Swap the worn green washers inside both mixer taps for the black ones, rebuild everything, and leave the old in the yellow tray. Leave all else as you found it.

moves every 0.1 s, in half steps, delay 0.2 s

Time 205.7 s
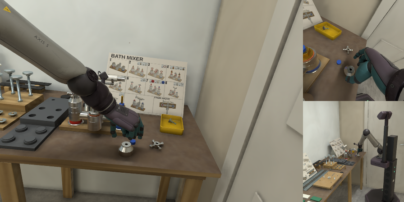C522 R492590381502596526600496505047t515504624i515589625m506543574r490540566l479540559e408484326

R501500496
hold
R501502498t500501500i500499500
R499514502t501507500i501493500m500500499
R500528506t500504500i500496500m500500501
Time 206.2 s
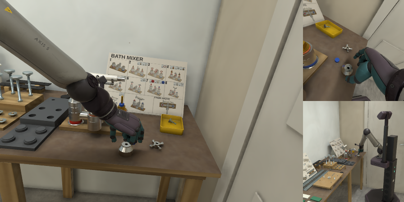C522 R492591379502596526600496507047t515505624i515589625m506543574r490540566l479540559e409483326

R499540508t500509500i500491500m500500499r500500499l500500499
R500542506t499500500i500501500m500500501r500499500l500499500
R501538503t500499500i500502500
R500532500t500497500r500500501l500500501
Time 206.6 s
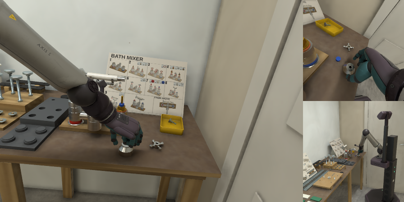C522 R491596381502596526600496507035t515512624i515581625m506544574r490540565l479539559e408487330

R503522499
R501516498
hold
hold
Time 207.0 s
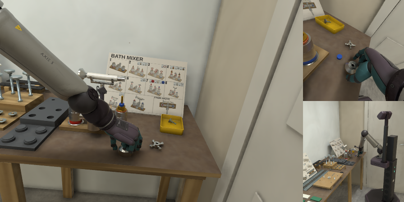C522 R491600381502596526600496507040t515509624i515585625m506543575r490540566l478539560e409490334

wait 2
Rt500506500i500494500
hold
Ri500495500
Rt500503500i500495500
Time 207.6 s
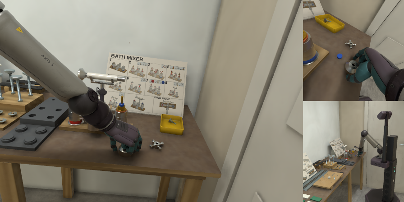C522 R491601381502596526600496507036t515512624i515582625m506543575r490540566l478539560e409490334

Rt500503500i500495500
Rt500499500i500495500
Rt501500500i500499500
Rt501506499i501494499m500500499r500500499l501500499
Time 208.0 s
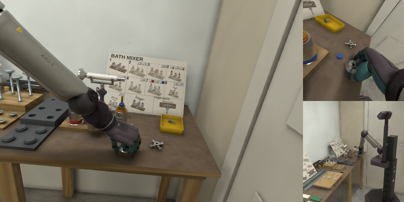C522 R491601381502596526600496507030t515514624i515576625m506543575r490540566l478539560e409490334

Rt501513498i501488498m500500497r500500497l501500497
Rt501516498i502485497
R501484498m500500497r500500497l501500497
R500460500t501516498i502484497m500500497r500500497l501500497
R499428508500496500500i501484497m500500497r500500497
